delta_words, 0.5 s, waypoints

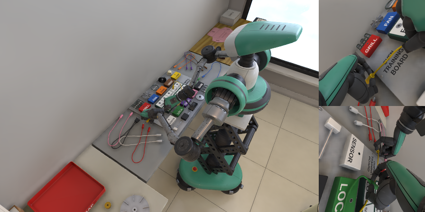R 63 1083 941, -22 90 38, -87 0 -50, 1, tips 18 35 106, 20 58 107, 7 44 65, -10 40 58, -21 40 53. L -67 1106 851, -6 100 -3, 58 1 -82, 1, tips 18 -35 106, 18 -58 108, 7 -45 63, -10 -43 56, -22 -42 51. Base. Camera 1942, 0 75 67, 100 0 0

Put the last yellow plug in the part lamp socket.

R right 7 up 17 near 2 tipnear 8 cw 5 tipright 1 close 1t501509496i501490494m500501497r500501498l500501499 L close 1t501492497i502511494m500500500r500500500l500500500 B500500500
